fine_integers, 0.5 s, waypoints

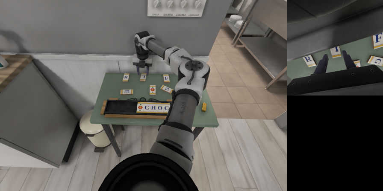R 886 65 47, 0 0 -100, -4 -100 0, 46. Camera 247 7 594, 64 5 -77, 8 -100 0
88590,6493,4682,31399,-583,39,4569

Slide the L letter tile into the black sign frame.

88675,6433,1626,31402,-561,59,4570
